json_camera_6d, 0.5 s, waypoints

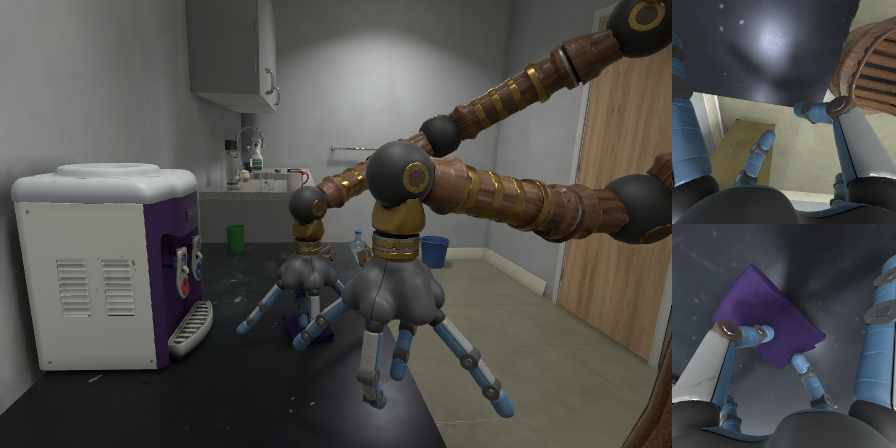R -66 236 886, -3 98 22, 30 22 -93, 45, tips 0 -34 179, 144 0 159, 0 31 178, -144 0 160. L 72 216 534, -2 98 21, 49 -18 85, 46, tips 0 33 179, 146 0 157, 0 -33 179, -146 0 157. Camera 1197, 2 -98 -21
{"right": {"position": [-0.066, 0.236, 0.886], "rotation": [0.953, -0.042, 0.301, 0.302, 0.217, -0.928], "gripper": 0.045, "thumb": [0.000, -0.034, 0.179], "index": [0.144, 0.000, 0.159], "middle": [0.000, 0.031, 0.178], "ring": [-0.144, 0.000, 0.160]}, "left": {"position": [0.072, 0.216, 0.534], "rotation": [-0.871, -0.119, 0.476, 0.490, -0.177, 0.853], "gripper": 0.046, "thumb": [0.000, 0.033, 0.179], "index": [0.146, 0.000, 0.157], "middle": [0.000, -0.033, 0.179], "ring": [-0.146, 0.000, 0.157]}}

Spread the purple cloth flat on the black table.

{"right": {"position": [-0.052, 0.258, 0.803], "rotation": [0.952, -0.045, 0.302, 0.305, 0.211, -0.929], "gripper": 0.048, "thumb": [0.000, -0.033, 0.179], "index": [0.147, 0.000, 0.157], "middle": [0.000, 0.035, 0.179], "ring": [-0.147, 0.000, 0.157]}, "left": {"position": [0.072, 0.216, 0.534], "rotation": [-0.871, -0.119, 0.477, 0.491, -0.178, 0.853], "gripper": 0.047, "thumb": [0.000, 0.033, 0.179], "index": [0.146, 0.000, 0.158], "middle": [0.000, -0.033, 0.179], "ring": [-0.146, 0.000, 0.158]}}
